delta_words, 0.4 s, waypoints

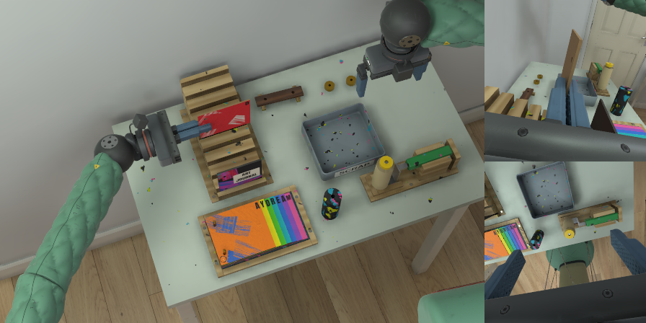R 245 1347 772, 0 100 0, 95 0 30, 110. L -135 1513 766, 95 0 32, 32 6 -94, 2. Base. Camera 1708, -3 91 41, 100 4 0

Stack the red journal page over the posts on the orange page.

R right 0 tipaway 0 L right 8 near 68 tipnear 25 ccw 1 tipright 8 close 2 B500500500
